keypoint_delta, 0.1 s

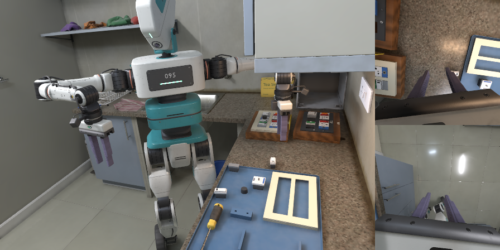R -367 491 878, 0 100 0, -87 0 49, 46. L 357 548 1067, 0 100 0, -10 0 -99, 54. Base. Camera 666, -4 39 92, 99 11 0

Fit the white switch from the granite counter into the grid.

R500500500500500500500500500 L464504456488500500510501497 B500500500
